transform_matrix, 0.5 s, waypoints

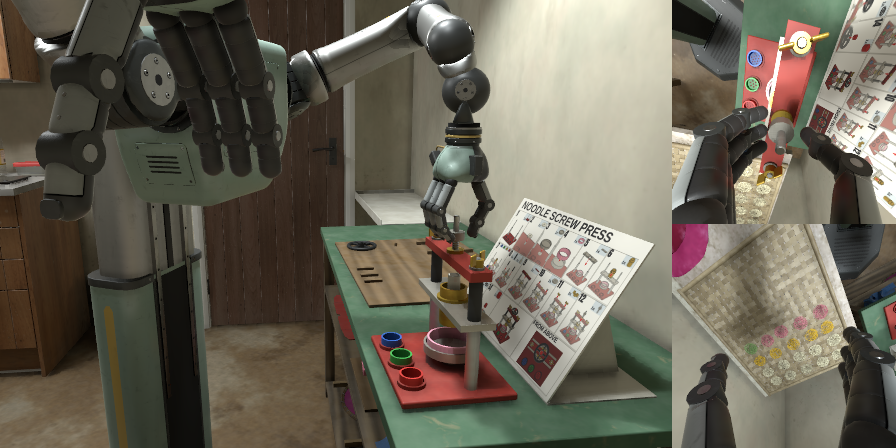R 376 -546 439, 0 0 -100, 0 100 0, 126, tips 0 -75 145, 23 74 147, 0 74 147, -23 74 147. L 477 87 265, -1 0 -100, 82 57 0, 38, tips 0 28 145, 23 -27 147, 0 -27 147, -23 -27 147. Base. Camera 556 -786 469, -32 92 -22, 94 33 -1
right matrix: -1.000 0.000 -0.003 0.376 0.000 1.000 0.002 -0.546 0.003 0.002 -1.000 0.439; gripper: 0.126; thumb: 0.000 -0.075 0.145; index: 0.023 0.074 0.147; middle: 0.000 0.074 0.147; ring: -0.023 0.074 0.147
left matrix: -0.568 0.823 -0.008 0.477 0.823 0.568 0.003 0.087 0.007 -0.005 -1.000 0.265; gripper: 0.038; thumb: 0.000 0.028 0.145; index: 0.023 -0.027 0.147; middle: 0.000 -0.027 0.147; ring: -0.023 -0.027 0.147
base: 0.000 0.000 0.000

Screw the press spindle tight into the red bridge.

right matrix: -1.000 0.000 -0.003 0.376 0.000 1.000 0.001 -0.546 0.003 0.001 -1.000 0.440
left matrix: -0.992 -0.129 -0.010 0.473 -0.129 0.992 0.003 0.088 0.010 0.004 -1.000 0.265; gripper: 0.033; thumb: 0.000 0.025 0.145; index: 0.023 -0.025 0.147; middle: 0.000 -0.025 0.147; ring: -0.023 -0.025 0.147
